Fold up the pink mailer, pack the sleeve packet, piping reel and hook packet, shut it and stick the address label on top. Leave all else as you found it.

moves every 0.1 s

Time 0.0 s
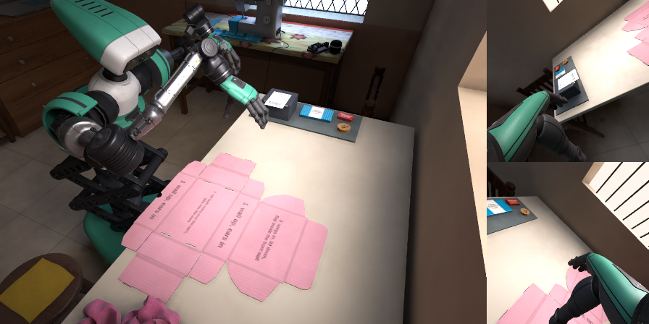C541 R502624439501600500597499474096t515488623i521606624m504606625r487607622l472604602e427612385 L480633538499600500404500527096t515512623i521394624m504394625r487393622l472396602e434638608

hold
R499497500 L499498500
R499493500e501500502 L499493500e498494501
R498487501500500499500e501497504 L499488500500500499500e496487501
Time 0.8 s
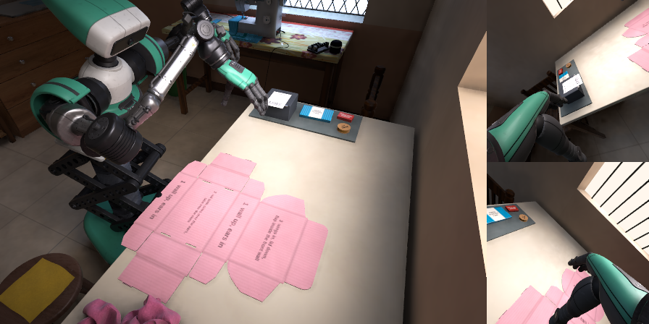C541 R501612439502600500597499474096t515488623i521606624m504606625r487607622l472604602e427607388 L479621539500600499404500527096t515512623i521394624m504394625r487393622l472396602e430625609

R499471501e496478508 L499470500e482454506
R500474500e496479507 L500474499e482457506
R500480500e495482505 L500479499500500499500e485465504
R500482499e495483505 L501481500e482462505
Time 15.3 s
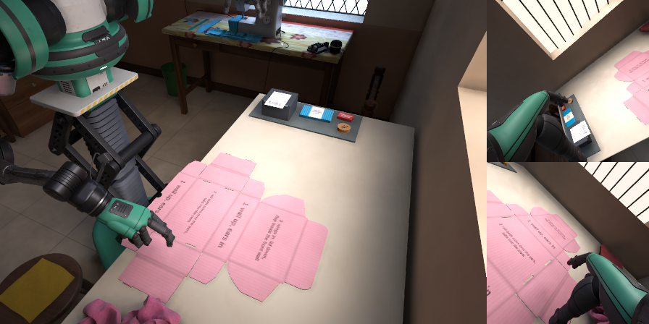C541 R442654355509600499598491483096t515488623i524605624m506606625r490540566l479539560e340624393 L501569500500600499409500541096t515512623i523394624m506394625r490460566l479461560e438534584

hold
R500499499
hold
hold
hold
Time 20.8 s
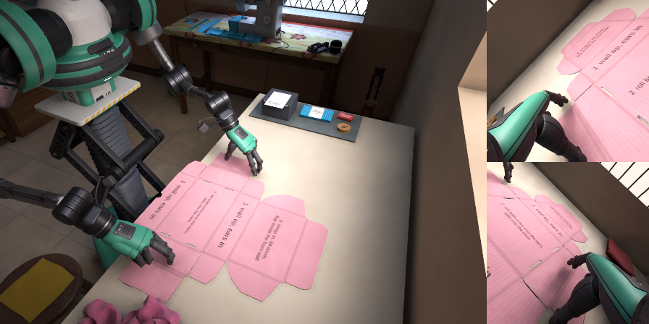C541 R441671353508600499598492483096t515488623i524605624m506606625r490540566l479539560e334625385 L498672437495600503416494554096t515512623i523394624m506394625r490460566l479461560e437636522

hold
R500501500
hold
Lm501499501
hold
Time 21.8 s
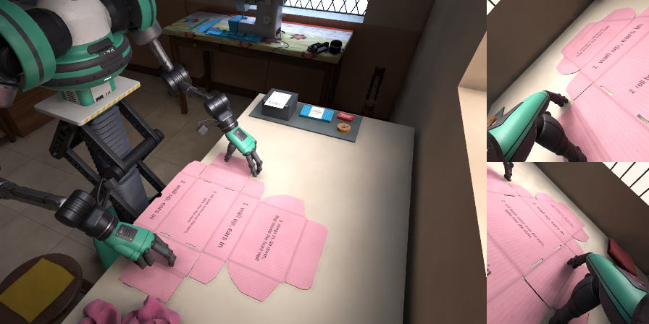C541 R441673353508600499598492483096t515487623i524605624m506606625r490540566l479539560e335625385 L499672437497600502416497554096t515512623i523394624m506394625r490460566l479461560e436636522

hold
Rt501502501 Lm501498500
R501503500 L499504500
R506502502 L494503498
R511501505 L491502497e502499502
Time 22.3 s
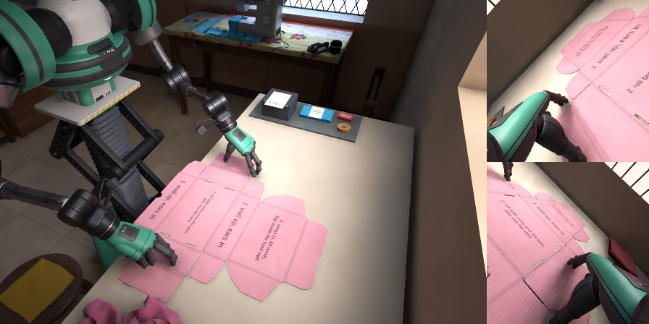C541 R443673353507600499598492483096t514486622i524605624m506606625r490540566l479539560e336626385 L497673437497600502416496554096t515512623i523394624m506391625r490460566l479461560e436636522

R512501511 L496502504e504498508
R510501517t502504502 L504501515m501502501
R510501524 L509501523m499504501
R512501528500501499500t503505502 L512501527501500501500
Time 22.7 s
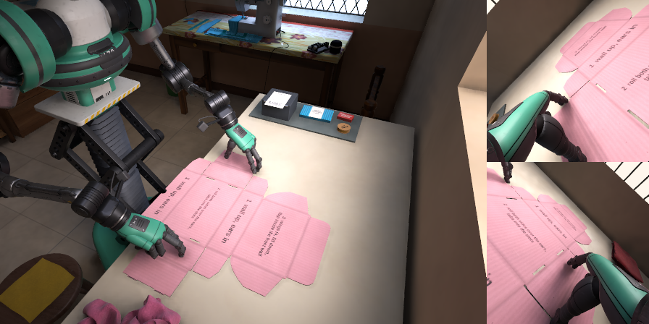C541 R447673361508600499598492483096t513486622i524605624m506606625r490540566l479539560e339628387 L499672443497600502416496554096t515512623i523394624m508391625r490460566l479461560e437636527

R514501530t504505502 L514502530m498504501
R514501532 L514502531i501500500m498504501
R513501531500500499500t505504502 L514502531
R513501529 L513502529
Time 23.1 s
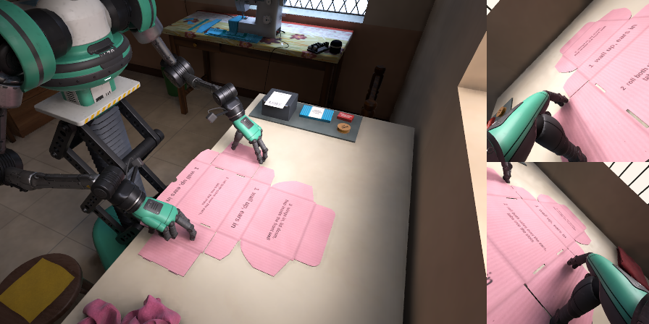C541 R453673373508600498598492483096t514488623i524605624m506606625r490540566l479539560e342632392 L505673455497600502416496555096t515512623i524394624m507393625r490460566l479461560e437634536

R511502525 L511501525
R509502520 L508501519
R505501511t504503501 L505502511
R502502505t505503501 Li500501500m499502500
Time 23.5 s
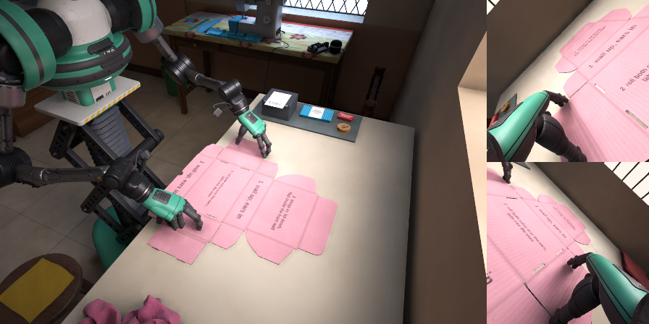C541 R456673379508600498598492483096t515488623i524605624m506606625r490540566l479539560e345634395 L508673461497600502416496555096t515512623i524394624m506394625r490460566l479461560e438633541

L500502502501500501500
hold
L500501501i500502501
Li500501501
hold
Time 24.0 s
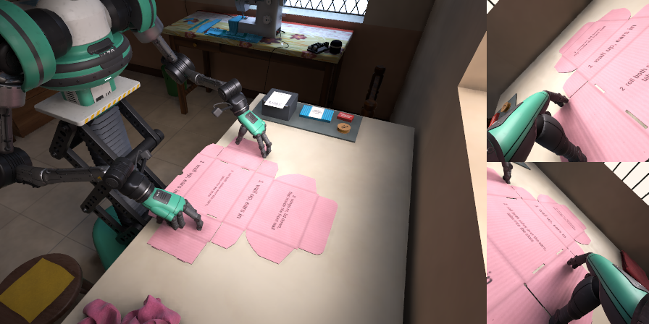C541 R456673380508600498598492483096t515488623i524605624m506606625r490540566l479539560e345634395 L508673461497600503416496555096t515512623i524394624m506394625r490460566l479461560e438633541

R500499500 L500499501t500498501i500503501m500503501
R499487500 L502488501t500496502i500505502r500500499l500499499
R501475502501501499500t503503501m500499500 L501476500500501500500t500493502i500506502m500504501r500499498l500499498
R517479510504503499500t499500500 L487476495497504498500t500492502m500504500r500500497l500500497
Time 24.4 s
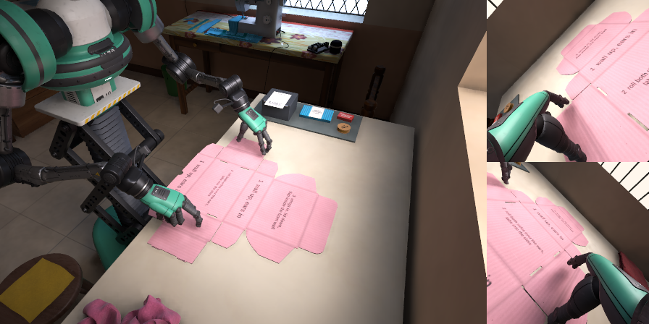C541 R456667380509600499598491482096t519491624i524605624m506606625r490540566l479539560e345634395 L508668462496600503417496555095t515508624i524399626m506397626r490460565l479461559e439632541

R534491519507505499500t497499500 L469485489495507495500t500498500i500500499m500501499r500500501l500500501
R544499524509506500500t497498499 L459493485494509494500t500501500i500497499m500499499
R545501525510506500500t498499500i500499501m500499500 L457496483493510494500t500493501i500501500m500503500r500499500l500500501
R545502525509506499500 L456498482493510493500t500498500i500499499r500500501l500500501
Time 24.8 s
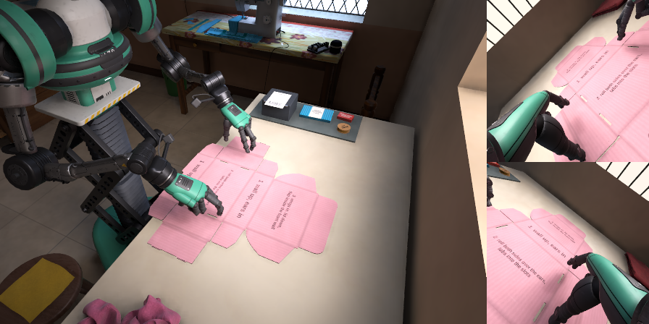C541 R473666389509599511596494473096t516489623i524605624m506605625r490540566l479539560e363638399 L493663456505600494424507565089t515504625i524402627m506399625r490460566l479461559e431634547

R544503524509505499500t499501500e540501512 L455498482493510493500t500498499i500502499m500505500
R539505522508505499500e533496500 L454498483493510493500t500501499i500502498m500504500r500500501
R531507517506504499500e524493491 L455498483493510494500t500498499i500502498m500504500
R518512509504503499500e512496494 L455498483493510494500t500496500i500502498m501505500
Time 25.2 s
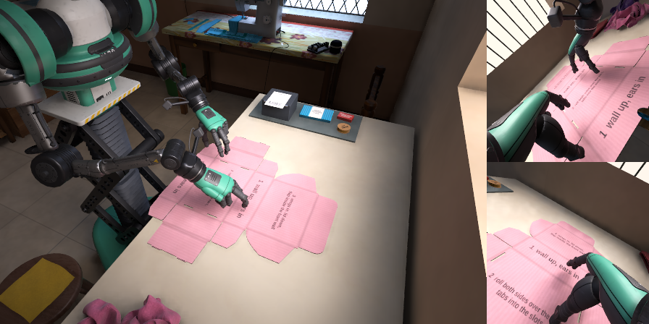C541 R490668399511597522594497466096t515489623i524602625m506605625r490540566l479539560e378637400 L474662448513598482436522573080t515501625i523408626m506405626r490460566l479461560e420634553

R507517503 L455498483493510493500t500496500m501505500
R501520501 L455498483493510493500t499495500i500503500m500505500
R499518500 L458498484493509494500i500504500m500504500
R497517500 L474499490496506497500t500497500
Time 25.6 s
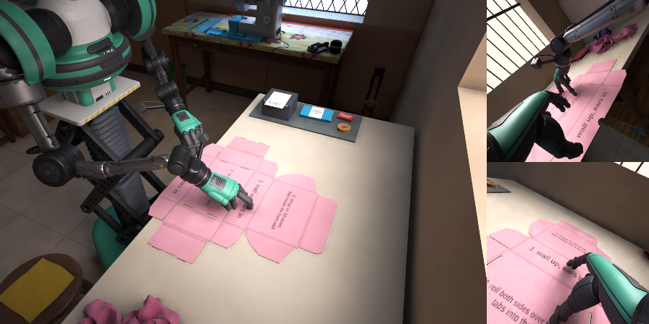C541 R492672399515596522593494465096t515489623i524602625m507603624r490540566l479539560e378637400 L455661441520593470449536578070t515496624i523410626m506411625r490460566l479461560e409634556

R498516500 Lt500495500m500503500r500500499l500500499
Lt501488500i500504500m500506499r500500497l501500497
Lt500499500i500501500m500501500r499500500l501500500
Rt499502501m498503502 L502501499500500500500t500504500m500498500r500500501l500500501
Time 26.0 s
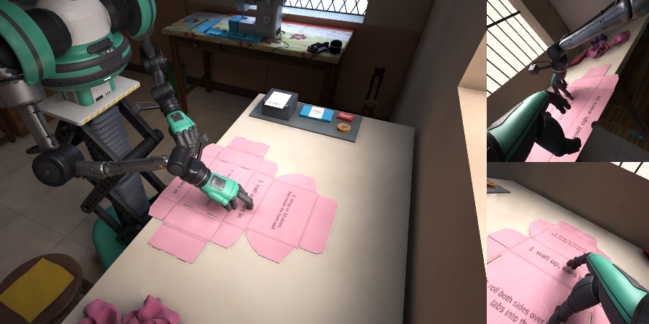C541 R492672399515596522593493465096t516488623i524602625m507603624r490540566l479539560e378637400 L453661440520593468451537579058t515488625i523414626m506416625r490460565l479461558e408633556

hold
L502507499499500500500
Rt499503500m498504502 L502519499498500499500
Rt499504500 L503528498498500499500
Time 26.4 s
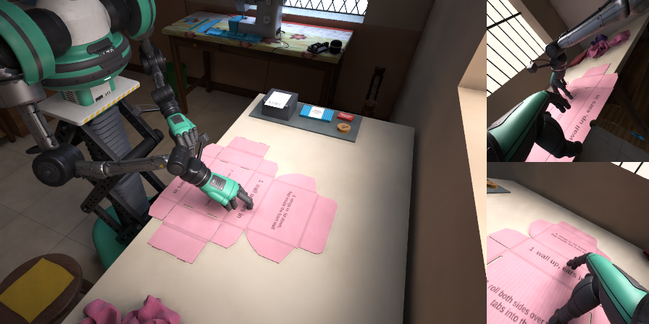C541 R492672399515596522593494465096t515487623i524602625m507603625r490540566l479539560e379637400 L453664440521592467452539578066t515494625i523413626m506413625r490460566l478461560e407633556

L503531498498500499500
Rt499505501m498505501 L507525497498500499500
Rt499505502 L513515494
Rt499505502m497504500 L518507492
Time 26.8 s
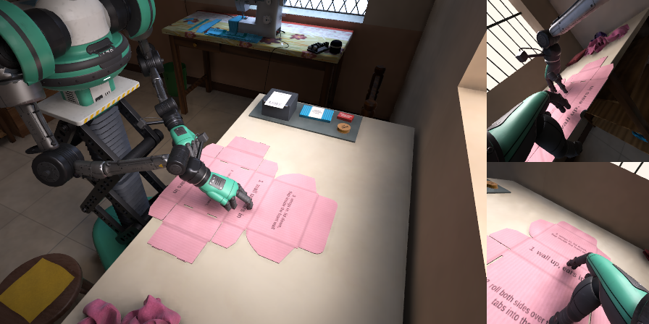C541 R492672399515596522593494465096t515488623i524602625m507604626r490540566l479539560e378637400 L455674439522591465452542577066t515494625i523413626m506413625r490460566l478461560e406634555

Rt499506502 L520504491500500500500
Rm497505500 L516497493
L509485496
Rt500506502m498505501 L506477497t498495500
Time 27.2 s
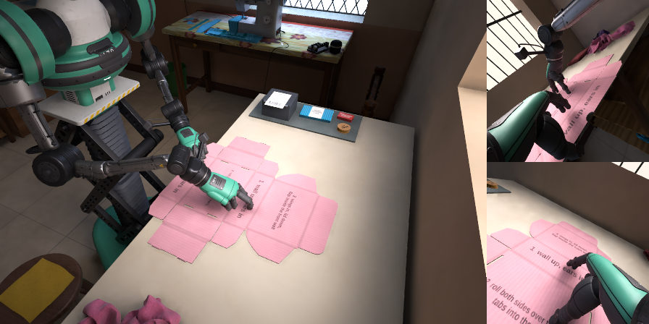C541 R492672399514596522593494465096t515489623i524602625m506604625r490540566l479539560e379637400 L460672437522591465452542577071t517499624i523413626m506413625r490460566l478461560e411635552

L506474497e512498502
L510474495501500501500t498497500i500499500
L515475493504500503500t499489501i500503500m500505500r500500499l501500499
L519480492506500504500t500479500i500508500m500509499r500500497l501500497
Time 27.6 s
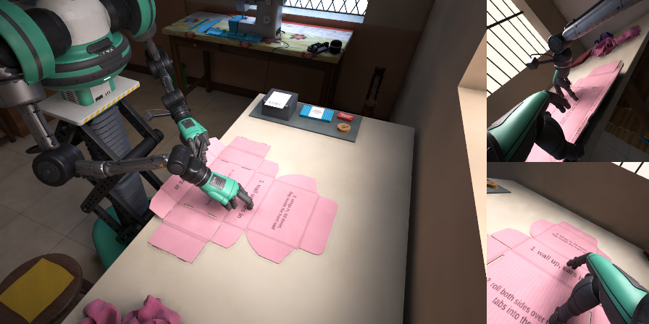C541 R492672399514596522593494465096t516490624i524602625m506605626r490540566l479539560e379637400 L463663435521592467451539578069t516498624i523413626m506414625r490460566l479461560e417635551

Rt499505501m498504500 L523484491508500505500t500467497i499514499m500514497
L526490489509500506500t501465494i499515499m499514497r500500497l501500497
Rm499504500 L527494486508500506500t501474495i499509499m499508498r500500497l501500497
Rt499505501 L527500486507500505500t498510501i501494501m500494503r500500502l500500502
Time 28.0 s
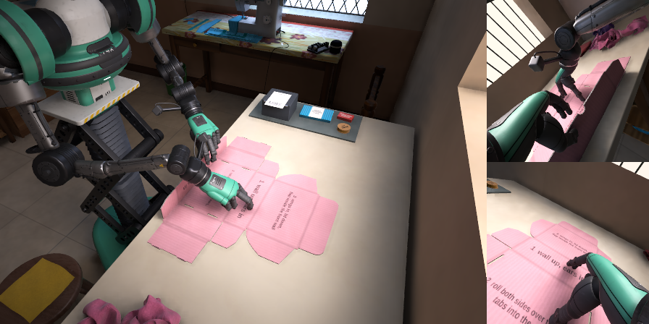C541 R492672399514596522593494465096t516490624i524602625m506605625r490540566l479539560e379637400 L472659432514596478449527582025t518469622i522429625m506430622r490460562l479461556e429636542

Rt498505501 L526506487507500505500t496520502i501491501r500499504
Rm499503500 L524512489507500504500t495521501
L521517491506500503500t495512499r500500502l500500502
L519521493504500502500
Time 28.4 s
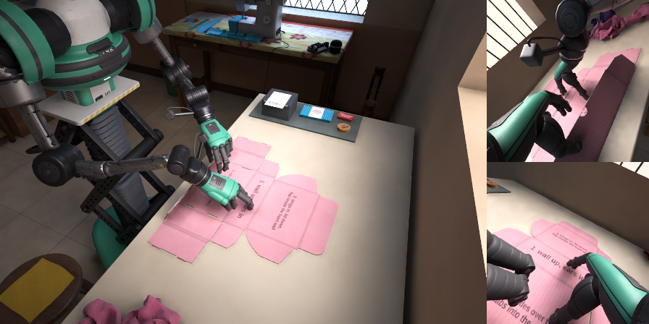C541 R492672399514596522593495465096t516490624i524602625m506606625r490540566l479539560e379637400 L480662427509599487448516584057t516493624i523421626m506421626r490459566l479461559e437635533

Rm498502500 L516524494t496500500
Rt497505501 L512521496t496497501
Rt497504501 L508520499501500500500t495491501
R499517500m499500501 L504510503501500500500t494498500i500490500m500490500
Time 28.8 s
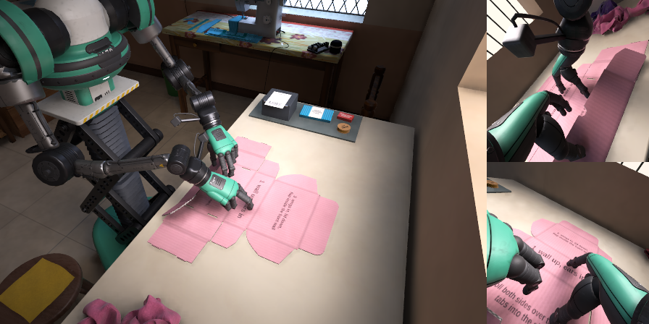C541 R492672400513596523593496465096t516492624i524602625m506607624r490540566l479539560e379636400 L483666425507599489447512584066t518502624i523421626m506421626r490460566l479461560e439635529

Rt497502500m499499501 L500493507500500500500t493495500m500489500
R500512498m499499502 L496478514501501500500t492497500i500491500m500490500
R501503496 L494468521502503501500t493503500i500490500m500490500
R497498497501498501500t499506502i500497500m500494501 L492468530502505503500t496502500i500494499m500494499
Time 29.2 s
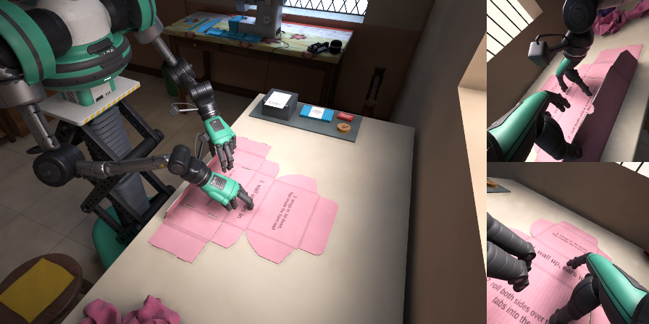C541 R492672399513597522593495465096t514491624i524602625m506605625r490540566l479539560e379637400 L481658431505600492448509585078t512501624i523408626m506408626r490460566l479461560e440634533

R489498501502496501500t501512503r500500499l500501499 L491472538502506505500t498507500i500491500m500491500
R481499505502495500500t502523503i499492502m500487500r500500497l500500498 L489480546502507508500t501511498i500489499m500488500
R478499507502495500500t502534500i499489502m500484500l500500497 L486490552500508511500t504509499m500490500
R477500508503495500500t501532497i499488501m500484499r500500497l501500497 L486495555499509513500t505504499
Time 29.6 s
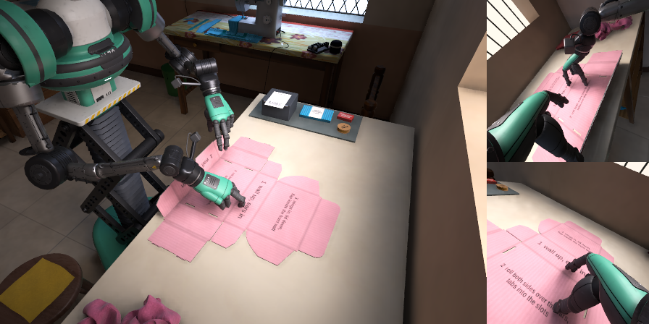C541 R486671401512596526595496471062t515514627i523591628m506592626r490540564l479539558e373637398 L477649450494600494456503590096t511512623i523395624m506395626r490460566l479461560e441628550

R478501507503495500500t501524495i500489500m500488499r500500497 L486497555498509514500
R480501506503495499500t499485498i501497496m500496500r500500502l500500502 L486498554498509515500
R480500506502496499500t499476500i501501496m500502500 L486498554498509515500
R479500507502496500500t499483501i501520496m500498500r500500504l500500503 L489498542499508511500
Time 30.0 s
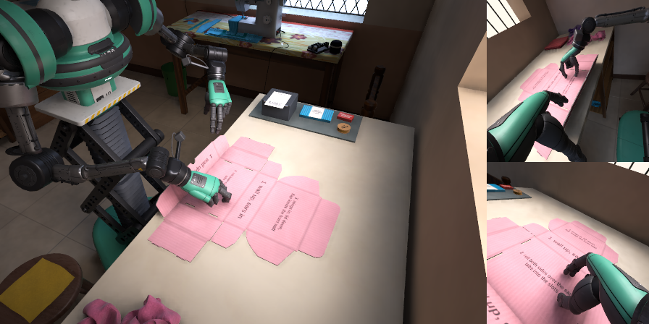C541 R477671404511595530597496477048t515518624i523579627m506583625r490540564l479539558e364637397 L471648473473596493467498595096t515512623i523394624m506394625r490460566l479461560e435617570

R479500507503495500500i501514499m500497500 L494499521500504506500
R483503505503496500500i500503499l500500501
R491507502501498500500i500491499
R496511501i500490500
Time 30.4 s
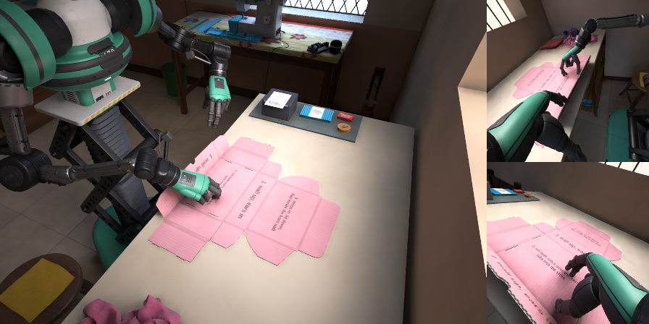C541 R471671406511594533598495482055t515514625i523588625m506581625r490540566l479539560e357637396 L469648478468595493471497596096t515512623i523394624m506394625r490460566l479461560e433615573

R496516502t500505499i500500501m500498500
R496518502t500515498i500498500m500492499r500500498l500501498
Rt501524496i499493500m499487498r500500497l501500497
Rt501528494i499489499m499484497l501500497
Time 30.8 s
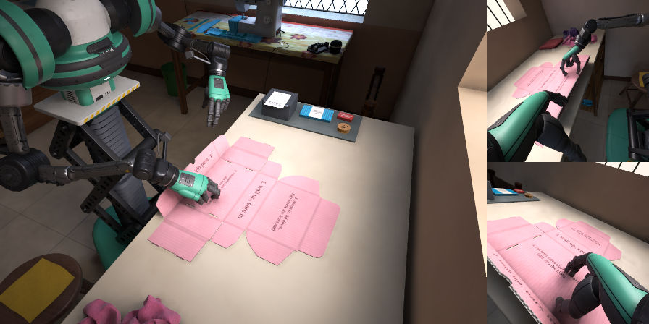C541 R470672406511594532598495482046t517520623i523582626m507579624r491540564l479539558e357637396 L469648478468595493471497596096t515512623i523394624m506394625r490460566l479461560e433615573

Rt500520496m499488499r500500497l501500497
Rt499499500i500496499m499494501r500500497 L501500500
Rt498475505i501504500m499505504r499500502l500500502
Rm498506505r499500502l500499503
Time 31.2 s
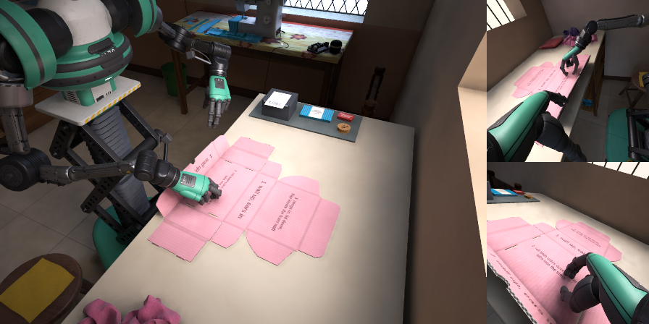C541 R471673406513594532598493482025t517535621i523575625m507575621r490540562l479539556e357637396 L469648478468595494471497596096t515512623i523394624m506394625r490460566l479461560e433615574

Rt498476504m498507506r500500502
Rt497477503m498507505r500500502l500500502
Rt496477502m498507505
Rt495478501m498508504
